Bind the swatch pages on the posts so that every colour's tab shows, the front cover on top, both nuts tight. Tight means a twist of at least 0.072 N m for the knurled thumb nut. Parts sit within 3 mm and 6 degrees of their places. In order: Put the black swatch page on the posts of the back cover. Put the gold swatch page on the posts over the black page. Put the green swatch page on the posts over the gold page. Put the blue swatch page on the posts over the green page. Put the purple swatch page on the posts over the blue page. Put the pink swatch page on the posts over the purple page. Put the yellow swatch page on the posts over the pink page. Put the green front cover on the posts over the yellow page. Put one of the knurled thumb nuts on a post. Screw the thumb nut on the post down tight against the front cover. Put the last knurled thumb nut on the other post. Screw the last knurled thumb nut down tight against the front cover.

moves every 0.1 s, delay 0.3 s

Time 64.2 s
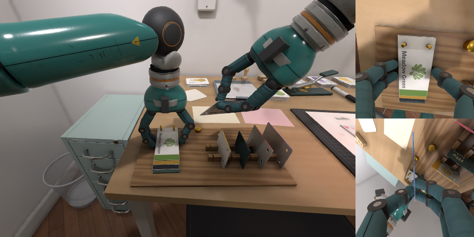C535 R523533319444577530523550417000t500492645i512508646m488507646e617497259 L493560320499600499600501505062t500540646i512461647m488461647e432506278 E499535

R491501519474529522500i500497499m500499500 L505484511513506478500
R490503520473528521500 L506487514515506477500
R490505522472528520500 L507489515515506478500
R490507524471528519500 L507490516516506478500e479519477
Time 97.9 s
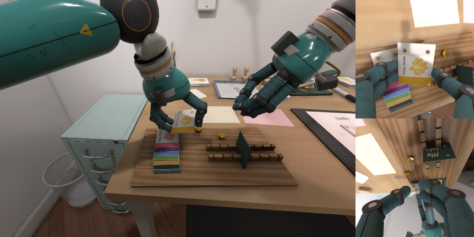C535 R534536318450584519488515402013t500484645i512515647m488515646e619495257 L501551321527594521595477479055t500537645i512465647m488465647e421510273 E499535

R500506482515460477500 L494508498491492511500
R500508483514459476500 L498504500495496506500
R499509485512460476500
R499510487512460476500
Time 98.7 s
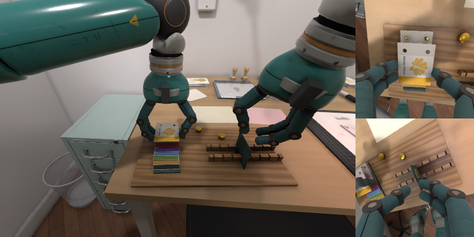C535 R535543302490596527595518472013t500484645i512515647m488515646e614487267 L493555317496600500600504502055t500537645i512465647m488465647e432505279 E499535

hold
hold
R501509502500499500500 L499503506501499499500
R501517504t500504500i500496500m500496500 L499506512
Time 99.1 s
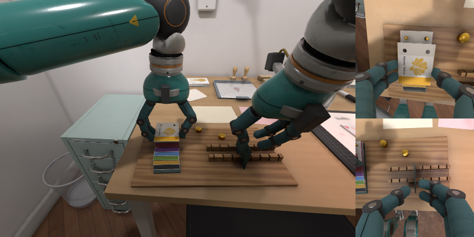C535 R535545301499594535600500501013t500484645i512515647m488515646e610487271 L493555317496600500600504502055t500537645i512465647m488465647e432505279 E499535

R501520504500499500500t500505500i500495500 L500507511501499500500
R501517504t500505500i500495500m500496500 L501505507
R500511502t500505500i500495500m500495500 L500504503
Rt500505500i500495500m500495500 L500503501
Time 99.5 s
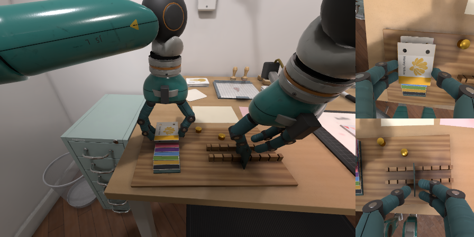C535 R536550303499594534600500503010t500486645i512513647m488513646e610489270 L493556321497600501600503503055t500537645i512465647m488465647e432505279 E499535

Rt500505500i500495500m500495500 L500504500
Rt500501500i500499500m500498500 L500505500
Rt500503498i500497498m500498499
Rt500504497
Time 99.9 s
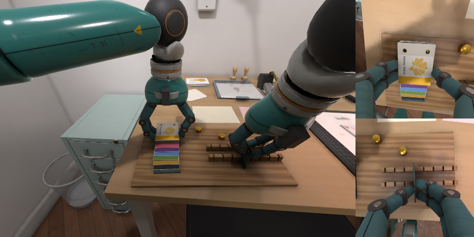C535 R536554303499594535600500503000t500491646i512508647m488508647e610491269 L493558322497600502600503503055t500537645i512465647m488465647e433505279 E499535

Rt500506497i500495498m500496498
Rt500506498
hold
hold
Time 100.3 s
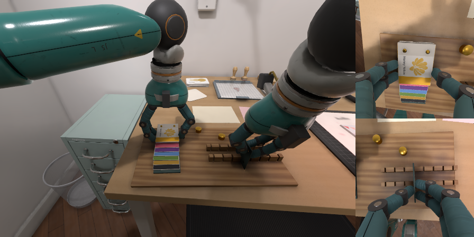C535 R536554303499594534600500503000t500492645i512508647m488508647e610491269 L493559322497600502600503503055t500537645i512465647m488465647e433505279 E499535

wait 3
R500488500499501501500 L500500501
R500478501498505503500
R500478504494517511500e507489498 L500502500
R499485506490530520500e511495492 L500505500t500496500m500503500
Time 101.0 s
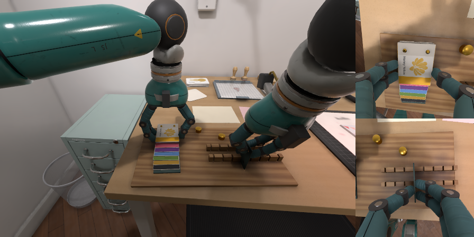C535 R536553303499594534600500503000t500492646i512508647m488507646e610490269 L493559322497600502600503503055t500537645i512465647m488465647e433505279 E499535

R498489510488537523500 L500504500t500499500i500501500m500501500
R497492513487539524500 Lt500501500i500499500m500499500
R495494515486539523500 L500499500t500502500i500498500m500498500
R495496516486539523500 L500497500t500504500i500496500m500496500
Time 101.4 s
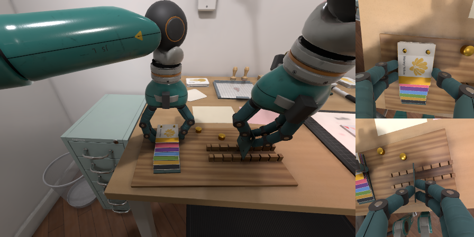C535 R535546305491596528596516478000t500492646i512507647m488507646e613488268 L493560322497600502600503504055t500537646i512465647m488465647e433505278 E499535

R494497517485540522500 L500489500501500500500t500504500i500496500m500496500
R494499517484539522500 L501482500502501498500t500503500i500496500
R494500518483538522500 L504481501508507491500m500498500
R494500518481538521500 L509483501514512483500i500499500e471510488
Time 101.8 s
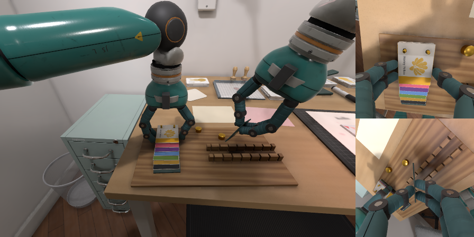C535 R533542311470594519557533425000t500492646i512507647m488507646e616492263 L493560322497600502600503503059t500539646i512463647m488463647e433505279 E499535

R493500517480538521500 L514487501516515480500
R493501517480537521500 L517490503517515480500
R494502517479536522500 L518492503517515480500
R494501516478535523500 L518492503518515480500
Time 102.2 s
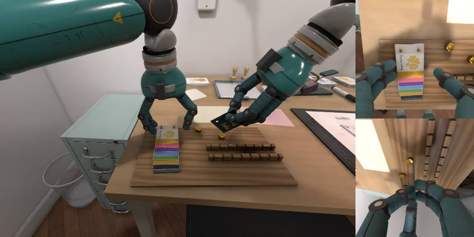C535 R530542318451585518495518402000t500492646i512507647m488507646e615499259 L495552322510599513599490493065t500541646i512460647m488460647e425506277 E499535

R494500515477534523500 L518492503519515480500
R494499515478532523500 L517492503519514481500
R495499512482526520500 L515493504518512483500
R496500508487519514500 L513494503516510485500
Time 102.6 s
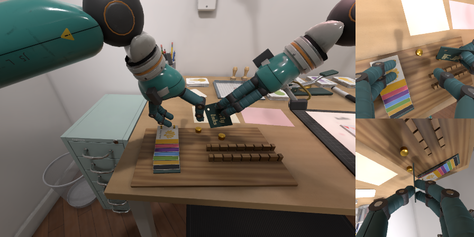C535 R526542327434571524441471424000t500492646i512507647m488507646e612510254 L505548324547582533586466462065t500542646i512460647m488460647e413514266 E499535

R498499504494510508500 L508496501509506490500
L502499500503502496500
R500500500500500500500
hold
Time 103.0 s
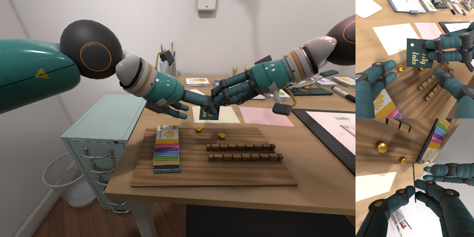C535 R524541331426559532432439458000t500492646i512507647m488507646e609515250 L511544326570559540568460439065t500542646i512460647m488460647e409518260 E499535

L501501501
L506503504499498503500
L511505507499498506500
L512507507
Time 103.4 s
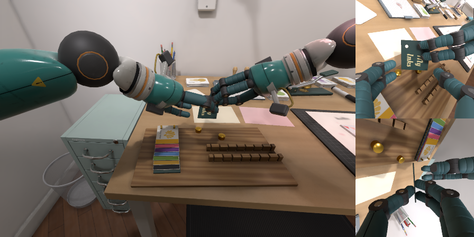C535 R524541332426559533433438459000t500492646i512507647m488507646e609515250 L512544326571557540567460438065t500542646i512460647m488460647e408518260 E499535

L510509506500499502500
L506506504
L503503503t500496500i500504500m500504500
L502502501t500495500i500505500m500505500
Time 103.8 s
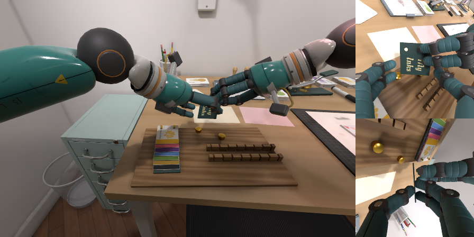C535 R524541332426559533433439459000t500492646i512507647m488507646e609515250 L515546328567562541571463440065t500542646i512460647m488460647e414518263 E499535

Lt500495500i500505500m500505500
Lt500495500i500505500m500505500
L500500500t500500499i500505500m500505500
Li500505500m500501500
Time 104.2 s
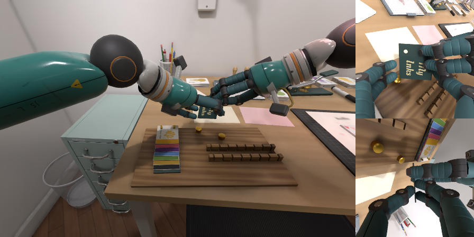C535 R524541332426559533433439459000t500492646i512507647m488507646e609515250 L517548330567562541571464440060t500539646i512462647m488462647e416519263 E499535

Lt500497500i500502500m500502500
Rt500504498i500496498m500498499 Lt500493499i500502499
Rt500501500i500499500m500499500 Lm500502499
Rt500499500i500501500m500501500 Li500503499m500503499
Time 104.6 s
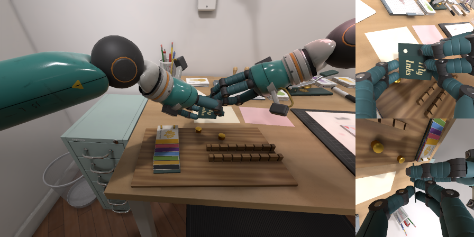C535 R524541332426559533433439459000t500492646i512507647m488507646e609515250 L517548330567562542571464440056t500539645i512466647m488466647e416519263 E499535

Rt500498500i500502500m500502500 Lt500495500
Rt500497500i500503500m500503500 Lm500504500
Rt500496500i500504500m500505500
Rt500495500i500505500
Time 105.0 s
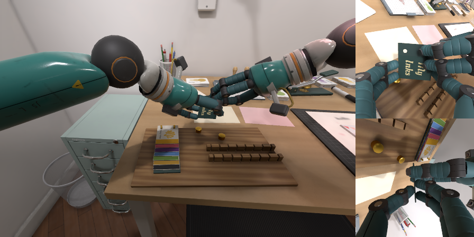C535 R524541332426559533433439459000t500491646i512508647m488508647e609515250 L517548329567562541571464440055t500537645i512465647m488465647e416519263 E499535

hold
hold
hold
R501499500
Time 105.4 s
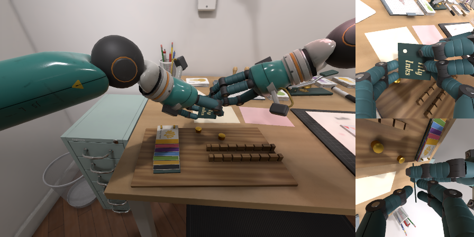C535 R524541332426559533433439459008t500487646i512512647m488512647e609515250 L517548329567562541571464440055t500537646i512465647m488465647e416519263 E499535

R509493496
R516488493501498499500 L498501499499500500500
R517490493505488492500 L488501494495497503500
R513496495509477485500 L477502489490494507500
R507505497514468479500 L468500488488493508500
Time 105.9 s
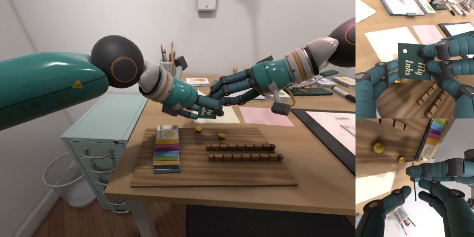C535 R526540331426559533433439459012t500485646i512514647m488514647e610515250 L517548330567562541571463440055t500537646i512465647m488465647e416519263 E499535

R503514498517464477500 L463498488487493509500
R501518498517462477500 L462497488487493509500
R499519498517460477500t500497500i500503500m500504500 L462495488487492510500
R497519498516460478500t500494500i500506500m500506500 L462496488486491512500e488487504
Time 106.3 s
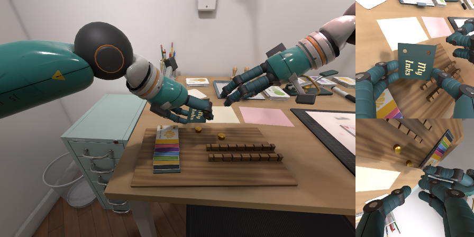C535 R531540328433572518442464427012t500485646i512514647m488514647e612506257 L506549325557573537579463452055t500537646i512465647m488465647e409516263 E499535

R496518499515459479500m500506500 L464496489484489514500
R496516498512457479500 L476499491482487517500
R495514498510457480500 L490502494482486519500
R495512499509458480500 L509508497483486519500
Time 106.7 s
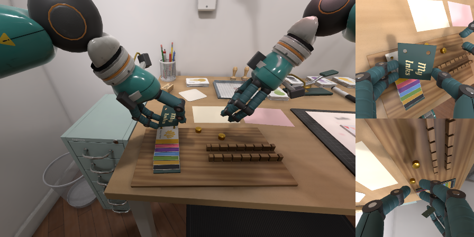C535 R531547327451587505482495402016t500483646i512516647m488516647e607501266 L491547320543586529589467467055t500537646i512465647m488465647e404511264 E499535

R495510498507460480500 L523513501486488519500
R496507499505467483500 L525515503490491516500
R497505499504476487500 L519514504493493512500
R499503499503488493500 L509508502497496506500
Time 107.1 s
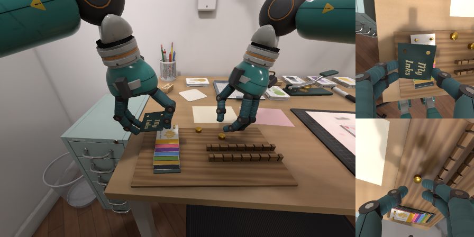C535 R530554326479598497545507411024t500479646i512520647m488520647e597496276 L485549317514598510599486494055t500537646i512465647m488465647e414506273 E499535

R499501499501496498500 L503502501
R500500500
L500500500500500500500
R500501500 L500501501
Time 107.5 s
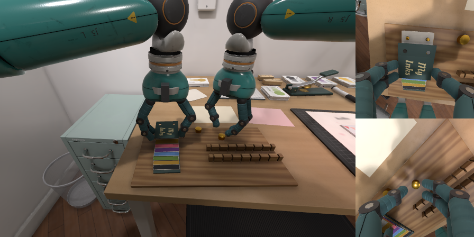C535 R529556326500600500575500434024t500479646i512520647m488520647e590493281 L493554318496600500600504505055t500537646i512465647m488465647e431503279 E499535

R498506499 L500503506498500499500
R497511499 L500505511497500499500
R498512499 L500506511497500499500
R499510500 L500506508
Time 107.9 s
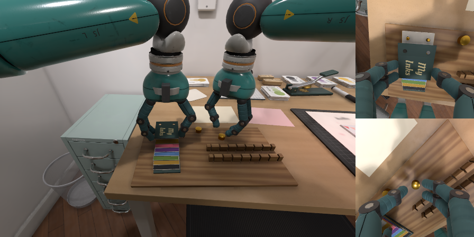C535 R529556326500600500575500434024t500479646i512520647m488520647e590493281 L493555318496600500600504506055t500537646i512465647m488465647e431503279 E499535

R500507500 L500505504
R500504500t500505500i500494500m500495500 L500503501500500500500
R500502500t500506500 L500504500
R500501500t500506500i500494500m500495500 L500505500
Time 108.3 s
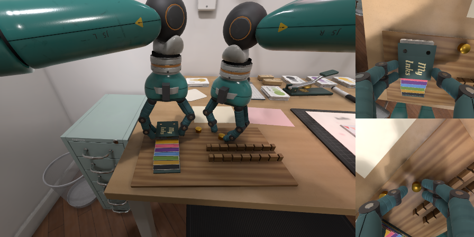C535 R528561325500600500575500434024t500479646i512520647m488520647e588495281 L493557322497600496600503505055t500537646i512465647m488465647e434502280 E499535

R500501500t500506500i500493500m500494500
R500501500t500506500i500493500m500494500 L500501500
Rt500504499i500493499
Ri500496498m500498499
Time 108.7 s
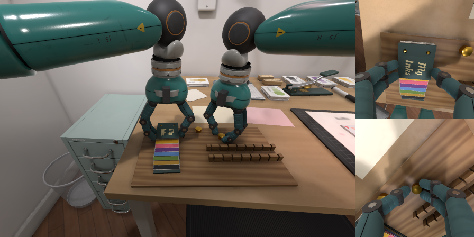C535 R528562325500600500575500434014t500484646i512515647m488516647e588496280 L493559322497600495600503505055t500537646i512465647m488465647e434502280 E499535

Rt500506497i500494497m500496498
hold
Ri500495498
R500501500t500505498 L500500500
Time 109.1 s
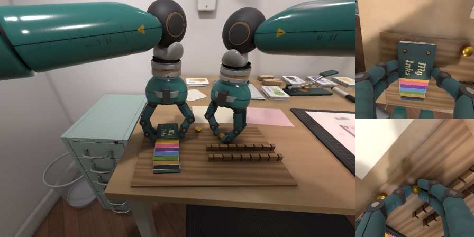C535 R529562325500600500575500434009t500487646i512513648m488513647e588496281 L493559322497600495600503505055t500537646i512465647m488465647e434503280 E499535

hold
L500502500
L500504500t500496499i500503500m500503499
Lt500499500i500501500m500501500
Lt500501500i500499500m500499500
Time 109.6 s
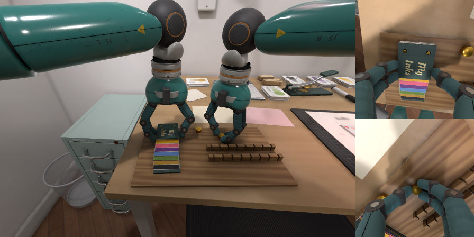C535 R528562325500600500575500434008t500487646i512513647m488513647e588496280 L493559322497600496600503505055t500537646i512465647m488465647e434503280 E499535

Lt500502500i500498500m500498500
Lt500504500i500496500m500496500
Lt500504500i500496500m500496500
Li500496500m500496500
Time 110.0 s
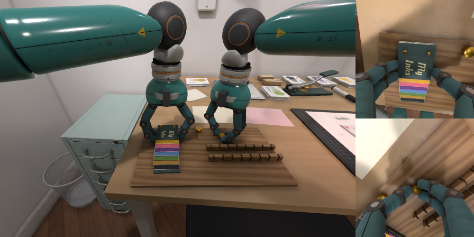C535 R528562325500600500575500434008t500487646i512513647m488513647e588496280 L493560322497600496600503505056t500537646i512465647m488464647e435503280 E499535

Lm500498500
hold
L500499500
L500497500
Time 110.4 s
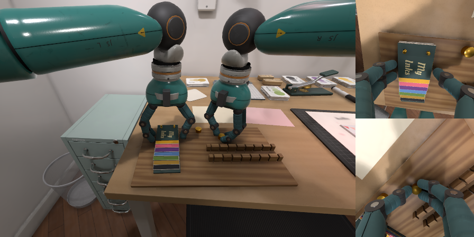C535 R528562325500600500575500434008t500487646i512513647m488513647e588496280 L493560322497600496600503505065t500542646i512460647m488460647e435503280 E499535

L500493501
L500488501500499500500
L500486500501498497500
R500500500 L500488498502496494500t500496500i500504500m500504500e487505496
R500492500500498499500 L499493495504493490500t500488500i500512500m500512500e480513490
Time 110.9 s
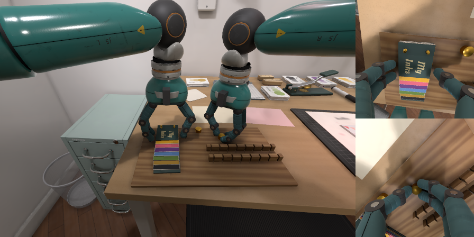C535 R528562325500600500575500434008t500487646i512513647m488513647e588496280 L493559322497600496600503505065t500542646i512460647m488460647e434502280 E499535

R499484500501494499500 L499497492505491487500t500488500i500512500m500512500
R496483500502482498500 L498498491506490486500t500488500i500512500m500512500
R492488498502470497500 L499501489505490486500t500488500i500512500m500512500
R488491498501463496500 L500502488505490486500t500487500i500512500m500513500
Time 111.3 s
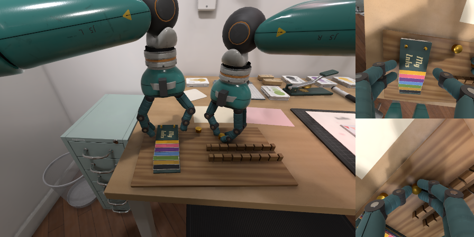C535 R528561325500600500576500435009t500487646i512512647m488513647e588495281 L493554321506600499599494512058t500538646i512463647m488463647e429504278 E499535

R484494498501460496500i500496499m500496498 L500502487505489485500t500487500i500512500m500513500
R480496499501460497500 L500503487505489485500t500498499i500502499m500502499
R478497500500460497500 L500503487505490485500t500495498i500504499m500504499
R477499501499460496500 L500503488504491486500t500498500i500502500m500501500
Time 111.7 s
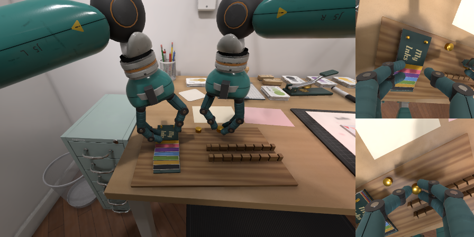C535 R525555325504600503595498469009t500487646i512512647m488513647e587490283 L493554317526596510593472525028t500523646i512478647m488478647e417512270 E499535

R476499501499460496500 L499503490503492486500t500495499i500503499m500504499
R476499502499461497500 L500503492503493488500t500496499i500503499m500504499
R475498504498460497500 L500503492503494490500t500498500i500502500m500503500
R476498505498460497500 L500503493502494491500t500500501i500500501m500500501
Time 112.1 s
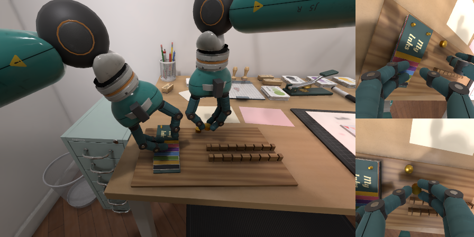C535 R515554325506600507593492535009t500487646i512513647m488513647e577486288 L494555311546586523578449536014t500515645i512484646m488484646e407523253 E499535

R477497506498460498500 L500503494502494490500t500498500i500501500m500501500
R477497506497460498500 L500504495502494490500t500501500i500499500m500499500
R478497507497460498500 L500505495503494490500t500497499i500502499m500503499
R480498507496460499500 L500506496503495490500t500501501i500502501m500501501
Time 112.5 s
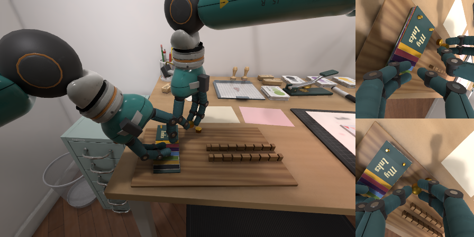C535 R504553326506599508557490581009t500487646i512513647m488513647e567483290 L494556308556577531565436540010t500513645i512486646m488487646e404528243 E499535

R483498508496460499500e480499500 L499506498503495492500t500499500i500501500m500501500
R486500507496461500500 L500503499501497495500t500498499i500502499m500502499
R488501506496461501500 Lt500501500i500501500m500499500
R493502505496466502500 L500501500500500500500m500499500
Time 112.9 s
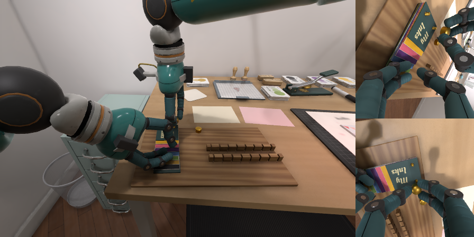C535 R496552329505600506508493599009t500487646i512513647m488513647e559480291 L494557307563567538553427542007t500512645i512487646m488488646e403532234 E499535

R496503503496474502500 L500501500t500502501i500499502m500499501
R499503502498486501500
R500501500
R500500500500499500500 Li500498501
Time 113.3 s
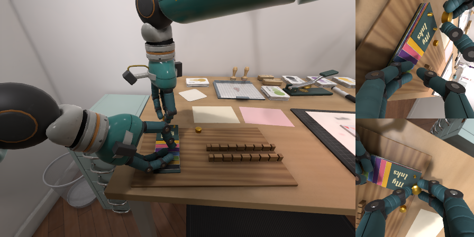C535 R491553331501600502454499589009t500487646i512513647m488513647e553481291 L494558307565564540549424543007t500512645i512489646m488488646e403533231 E499535

hold
R500500500
hold
Li500498500
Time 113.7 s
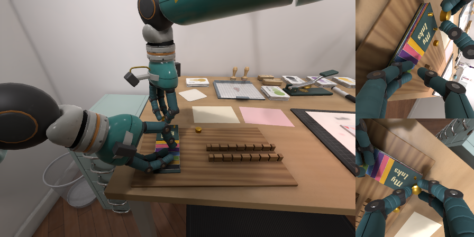C535 R491553332500600500443500582009t500487646i512513647m488513647e552481291 L494558307565564540549424543008t500513645i512489647m488488647e403533231 E499535

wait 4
Re500508498
Re500515496 Le502502497
Re499517495
Re498516495
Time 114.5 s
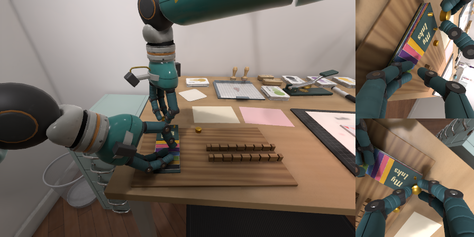C535 R491553332500600500443500582009t500487646i512513647m488513647e552481291 L494558307565564540549424543008t500513645i512489646m488488647e403533231 E499535

Re498513496
Li500497501
hold
hold
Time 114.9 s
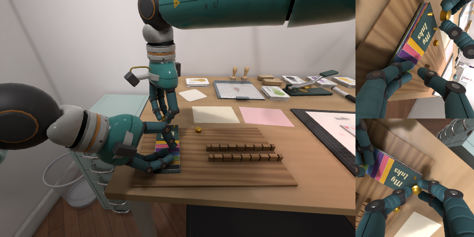C535 R491553332500600500443500582009t500487646i512513647m488513647e552488289 L494558307565564540549424543008t500513645i512489646m488488647e403533231 E499535

Li500498500
hold
hold
Li500499500
Li500499501
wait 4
R496501497t500508497i500493498m500494498 L500502500
R493503494t500511495i500491496m500491497 L500503500
R493504494t500512495 L500503500
R496504497i500491496 Li500497500
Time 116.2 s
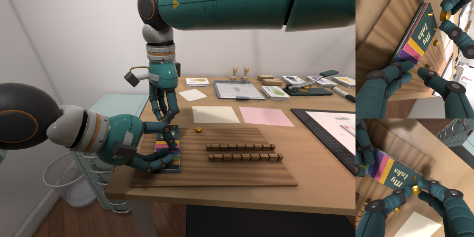C535 R491553332500600500443500582009t500487646i512513647m488513647e552489288 L494558307565564540549424543008t500513645i512489647m488488647e403533231 E499535

R499505499
R500506500 Li500496501
R500505500 Li500495502
R500505500500504500500 Li500494502
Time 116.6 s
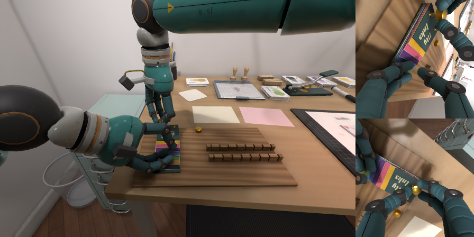C535 R488555330500600500443500582007t500488645i512512647m488513646e550490288 L494559307565564540549424543007t500513645i512490646m488488647e403533231 E499535

R499503500500524500500 Li500493502
R499501500500545500500
R499500501500556500500e497509497 Li500492502
R499500501500558500500 Li500492502
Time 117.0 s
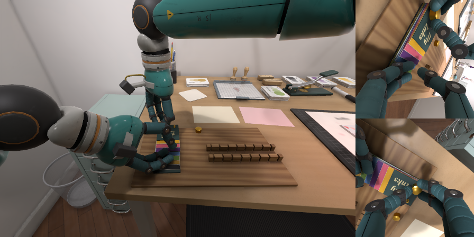C535 R488557330500600500449500586007t500488645i512512647m488512646e550491287 L494559307565564540549424543007t500513645i512491646m488488647e403533231 E499535

R499500501500558500500 Li500491503
R498500501501559500500
R499500502501558500500 Li500490503
R499500502500558500500e495508495
